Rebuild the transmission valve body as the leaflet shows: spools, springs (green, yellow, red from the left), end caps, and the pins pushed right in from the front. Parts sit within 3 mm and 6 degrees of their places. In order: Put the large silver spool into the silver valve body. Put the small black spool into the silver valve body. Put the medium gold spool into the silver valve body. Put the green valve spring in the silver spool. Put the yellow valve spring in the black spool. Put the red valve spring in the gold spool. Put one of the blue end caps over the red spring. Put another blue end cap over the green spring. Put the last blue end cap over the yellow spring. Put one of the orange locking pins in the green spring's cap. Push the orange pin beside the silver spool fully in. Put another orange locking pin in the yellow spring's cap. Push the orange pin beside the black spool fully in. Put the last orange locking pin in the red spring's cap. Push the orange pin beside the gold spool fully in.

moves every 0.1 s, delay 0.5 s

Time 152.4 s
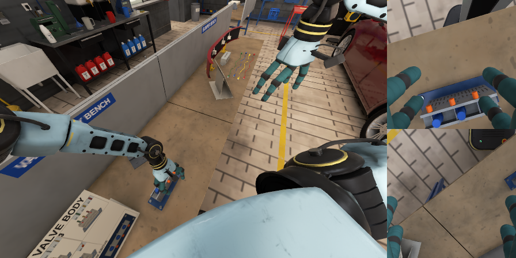C553 R564560334500600500411500455111t519434631i519566631m481566631r481434631e609520274 L477644287525594477432500427065t519541631i519460631m481459631r481540631e423534270

hold
hold
hold
hold
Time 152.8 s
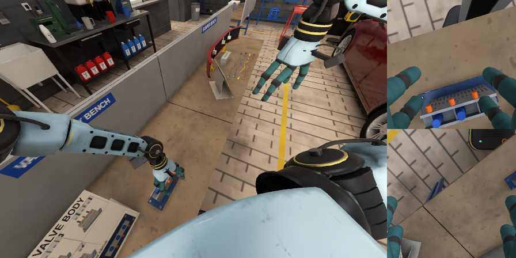C553 R564560334500600500411500455111t519434631i519566631m481566631r481434631e609520273 L477644286525594477432500427065t519541631i519460631m481459631r481540631e423534269

hold
hold
hold
hold
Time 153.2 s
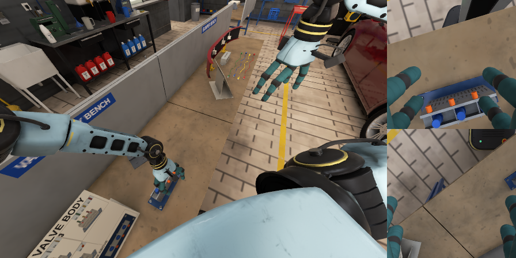C553 R564560334500600500411500455111t519434631i519566631m481566631r481434631e609520274 L477644286525594477432500427065t519541631i519460631m481459631r481540631e423534269

done
